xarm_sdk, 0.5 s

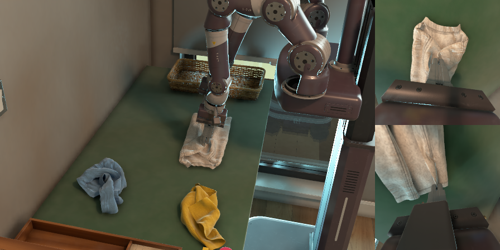R 412 -92 832, 29 1 -96, 95 7 29, 2. L 355 138 848, 15 0 -99, 98 9 15, 3. Base. Camera 117 1473 1744, 19 -83 -53, -97 -24 2
right.set_servo_cartesian([411.7, -91.6, 831.6, 163.2, 1.0, 94.2])
right.set_gripper_position(22)
left.set_servo_cartesian([355.1, 137.6, 847.5, 171.2, 0.8, 95.3])
left.set_gripper_position(24)
base.move(0.0, 0.0, 0.0)

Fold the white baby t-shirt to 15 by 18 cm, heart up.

right.set_servo_cartesian([408.8, -91.7, 830.2, 163.1, 1.0, 94.0])
right.set_gripper_position(35)
left.set_servo_cartesian([351.4, 137.5, 845.5, 170.7, 1.0, 95.3])
left.set_gripper_position(36)
base.move(0.1, 0.0, 0.0)
